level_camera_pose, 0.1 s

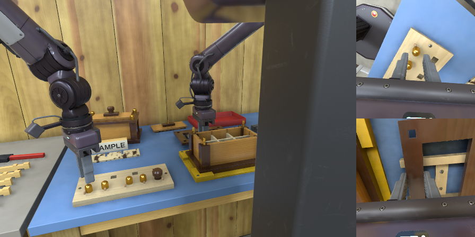R 83 328 796, 1 100 0, -26 0 97, 29. L -239 287 491, 1 100 0, -66 0 75, 27. Base. Camera 351, -1 29 96, 100 4 0
R521582449501600500474500597029 L440572373501600500434500575027 B500500500

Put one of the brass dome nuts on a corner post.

R521576449501600500475500597000
